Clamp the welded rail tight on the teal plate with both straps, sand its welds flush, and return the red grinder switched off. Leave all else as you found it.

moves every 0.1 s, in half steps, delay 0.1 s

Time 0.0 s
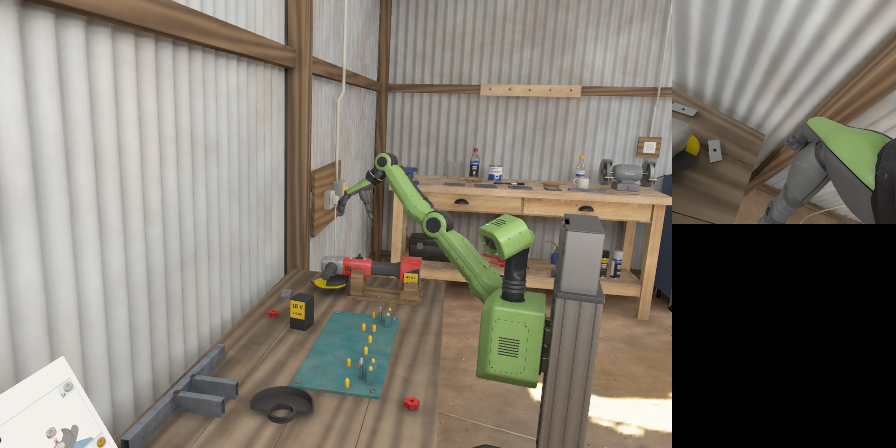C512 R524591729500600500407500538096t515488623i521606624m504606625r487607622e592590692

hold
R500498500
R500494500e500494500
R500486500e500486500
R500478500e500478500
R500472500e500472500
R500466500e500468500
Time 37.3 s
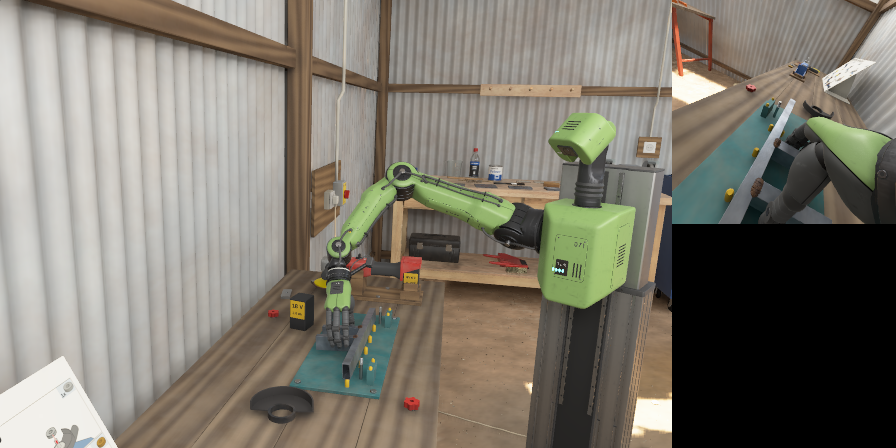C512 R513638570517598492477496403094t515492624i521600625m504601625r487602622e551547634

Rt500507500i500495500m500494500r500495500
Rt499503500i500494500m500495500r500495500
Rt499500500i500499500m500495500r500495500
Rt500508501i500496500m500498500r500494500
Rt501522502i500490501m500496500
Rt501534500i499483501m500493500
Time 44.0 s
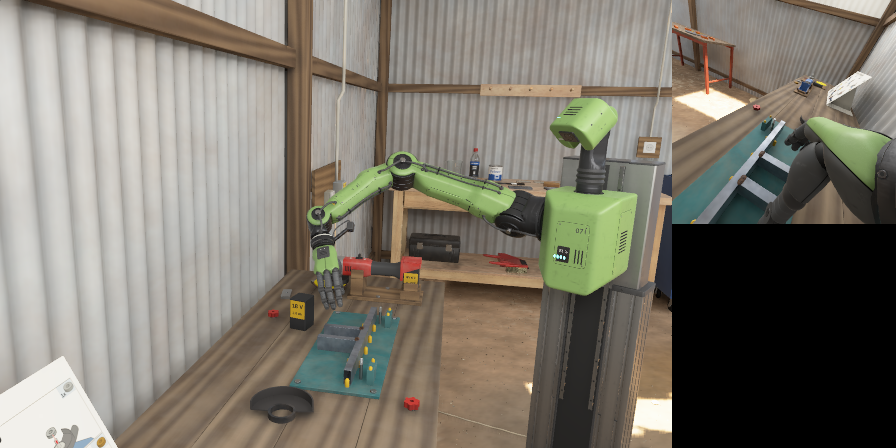C512 R507616583528596490490493401096t515488623i521606624m504606626r487606622e552540636

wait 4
R500500500
hold
hold
B500500498
B500500487
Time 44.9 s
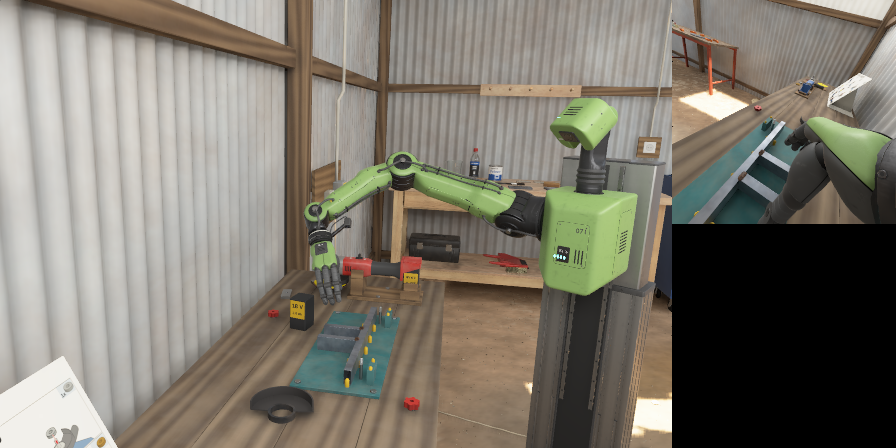C512 R506615585528595491492493401096t515488623i521606624m504606626r487606622e552540636

B500500469
R501500504 B500500451
B500500440
B500500437
B500500441
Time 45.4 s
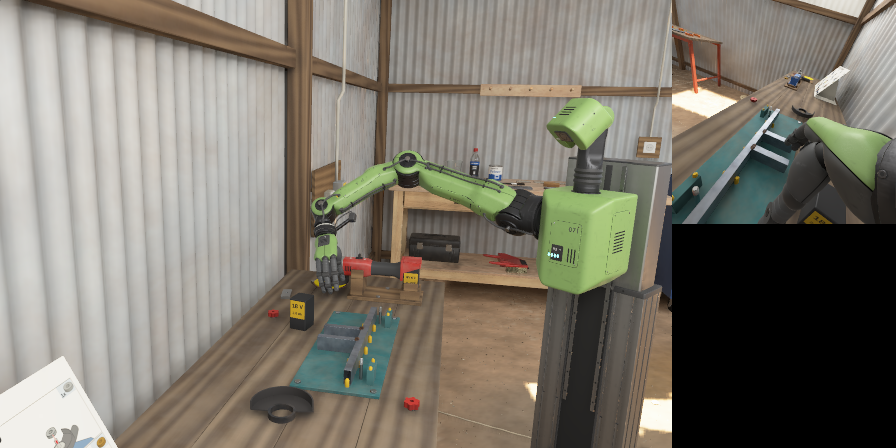C512 R508615614526595486474493404096t515488623i521606624m504606626r487606622e562540656

B500500452
B500500468
B501500486
R500500494 B510500499
B525500505
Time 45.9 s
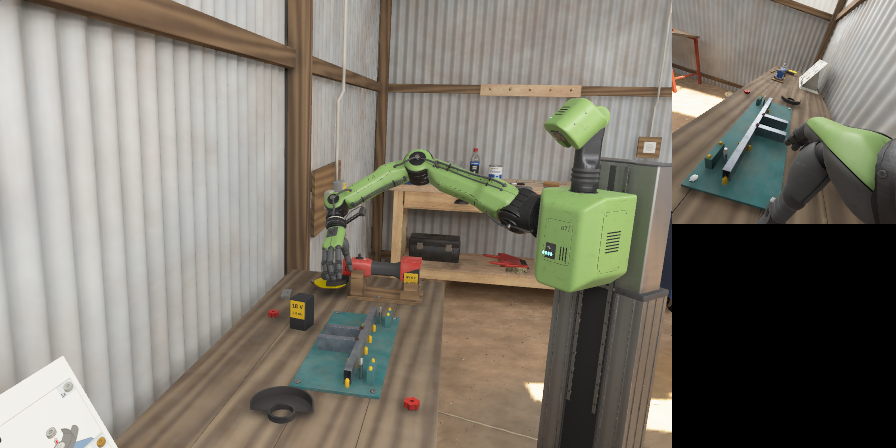C512 R511615631524595483464493407096t515488623i521606624m504606626r487606622e569540667

B539500506
R492504496 B544500507
B540500506
B527500504
R508496502500500502500
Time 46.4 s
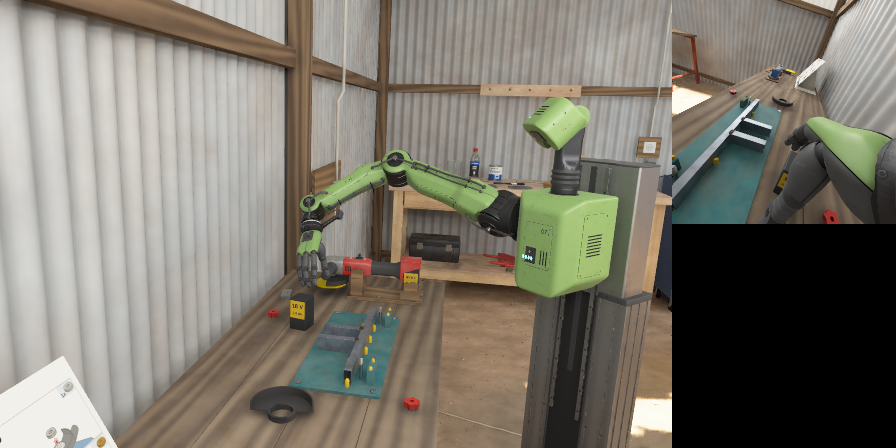C512 R493615617525595484466493406096t515488623i521606624m504606626r487606622e552540656

hold
hold
hold
hold
hold
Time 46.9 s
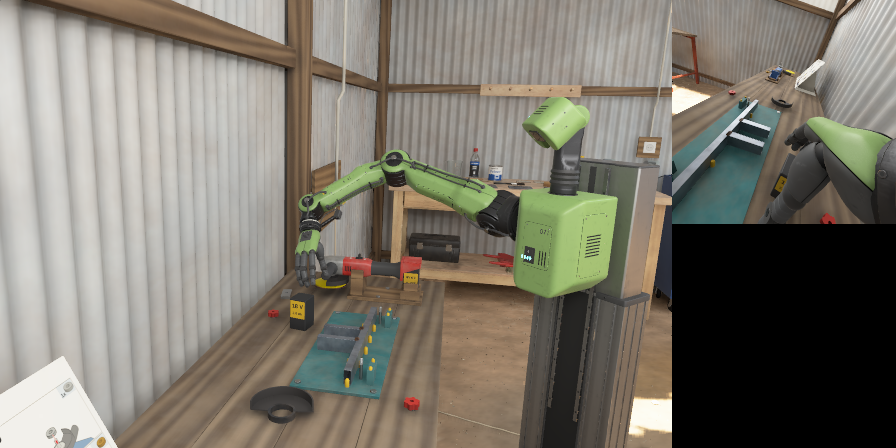C512 R493615616525596484467493406096t515488623i521606624m504606626r487606622e550540655

hold
R502498500500500500500
hold
hold
hold
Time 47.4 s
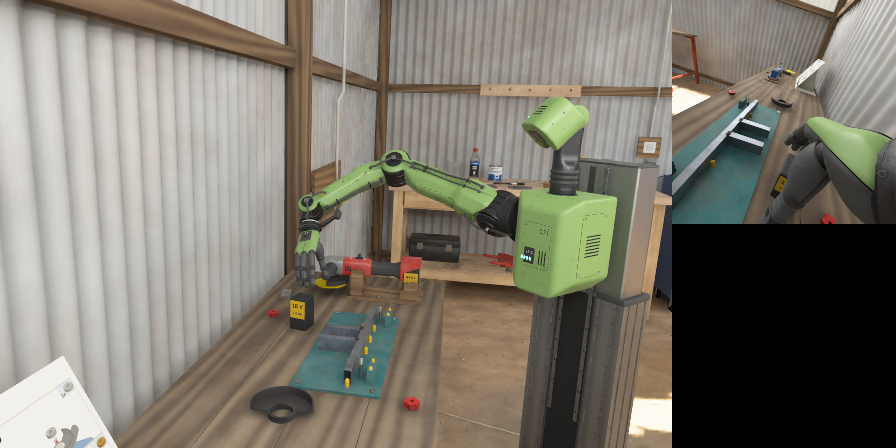C512 R493615616525596484467493406096t515488623i521606624m504606626r487606622e550540655

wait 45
Ri499500500m500489500r500497501
Ri497500500m501461491r500477499
Ri495500500m502442468r502442481
Rm502451452r503439455
Ri497500500m502476459r502461447
